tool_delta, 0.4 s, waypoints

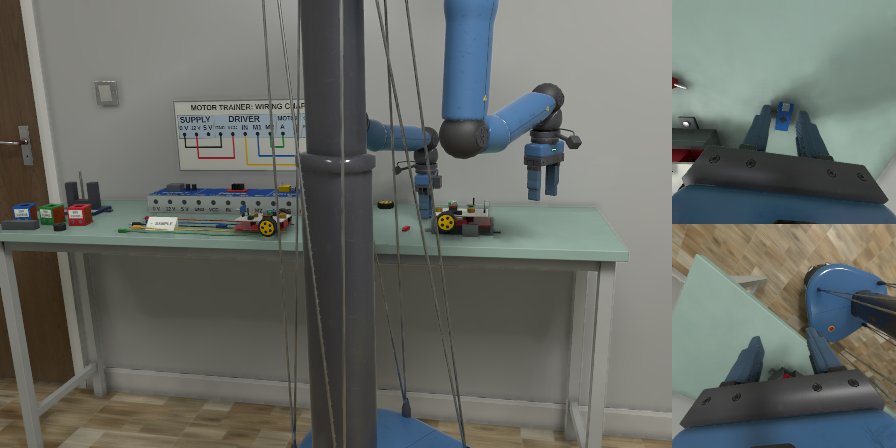R 490 321 1512, 1 100 2, -78 2 -63, 60. L 259 451 1889, 0 100 0, 36 0 93, 37. Base. Camera 1270, -1 24 97, 100 3 0

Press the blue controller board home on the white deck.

R500500500500500499500 L500500500500500499463 B500500500
